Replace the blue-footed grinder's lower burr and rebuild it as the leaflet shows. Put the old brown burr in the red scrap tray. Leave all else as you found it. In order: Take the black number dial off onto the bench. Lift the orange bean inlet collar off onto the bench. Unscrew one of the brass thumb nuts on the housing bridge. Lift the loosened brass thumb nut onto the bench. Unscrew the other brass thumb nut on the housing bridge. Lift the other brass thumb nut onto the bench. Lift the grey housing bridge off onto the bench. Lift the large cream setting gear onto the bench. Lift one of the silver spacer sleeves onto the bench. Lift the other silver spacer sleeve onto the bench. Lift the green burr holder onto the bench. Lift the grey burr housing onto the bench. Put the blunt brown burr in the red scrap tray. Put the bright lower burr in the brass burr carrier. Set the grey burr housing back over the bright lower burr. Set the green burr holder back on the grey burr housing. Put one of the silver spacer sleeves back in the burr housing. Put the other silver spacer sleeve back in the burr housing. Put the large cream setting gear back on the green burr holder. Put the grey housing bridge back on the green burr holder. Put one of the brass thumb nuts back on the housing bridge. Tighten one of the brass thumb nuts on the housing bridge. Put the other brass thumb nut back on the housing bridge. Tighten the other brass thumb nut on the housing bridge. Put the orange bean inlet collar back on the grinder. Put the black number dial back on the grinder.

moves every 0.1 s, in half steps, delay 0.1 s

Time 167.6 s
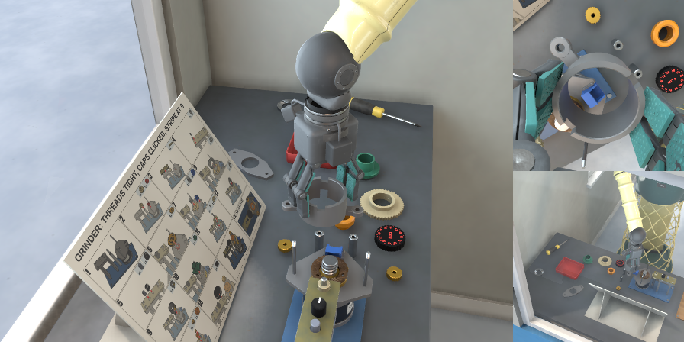C539 R516646416500600499590501543076e603515459

R496554588500488500500e492538562
R496558588502488500500e493540556
R496562586502488500500
R497562581500490500500
R495562578500490500500
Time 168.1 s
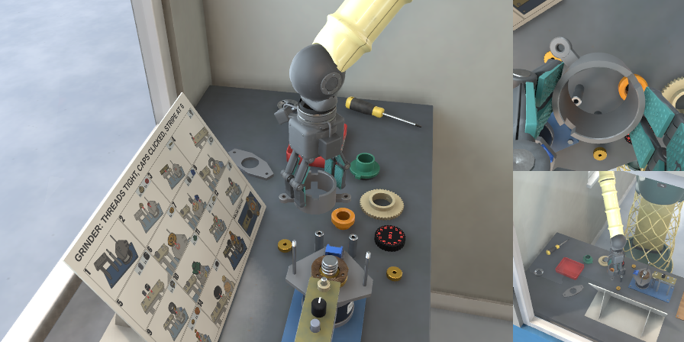C539 R515662440500600500585500553076e601527474

R498566577500490500500
R497562566500490502500e495548542
R498550552502492502500e496542536
R500540535502494500500e495534519
R499532516
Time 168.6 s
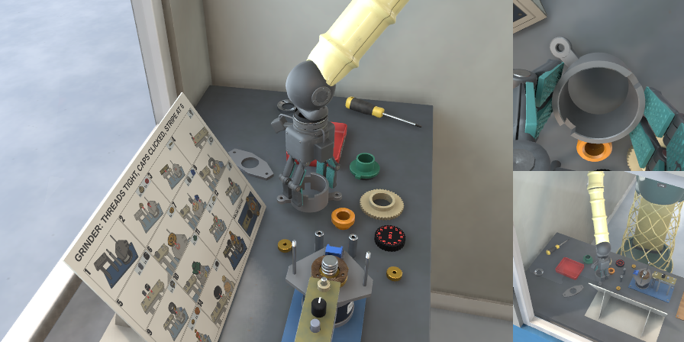C539 R515678457500600500580500559076e600539484

R500524502
R500514498
R502506498
hold
hold
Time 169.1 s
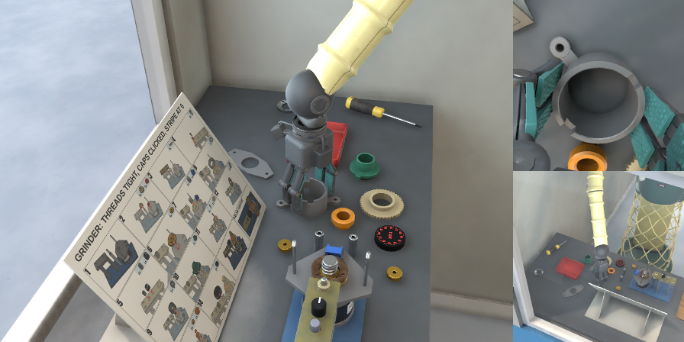C539 R515681457500600500580500560076e599542483

R502506500500500500512
hold
hold
hold
R500496498
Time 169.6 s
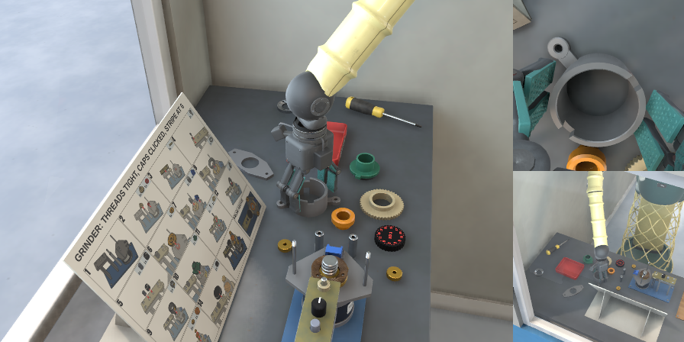C539 R515682457500600500580500560088e599542483

R500482498
R500466498
R500458498
R501456494500500500480
R501456480500504500500
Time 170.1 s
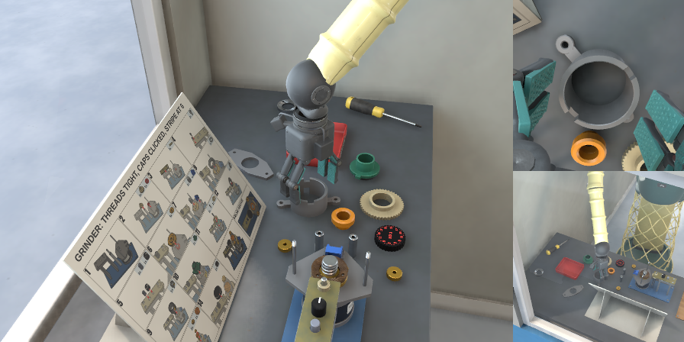C539 R515674457500600500580500560083e601536483

R500452462500508500500e507468485
R503446442500510500500
R505438430500510500500
R505436422500510500500
R503440417500512498500e504458450
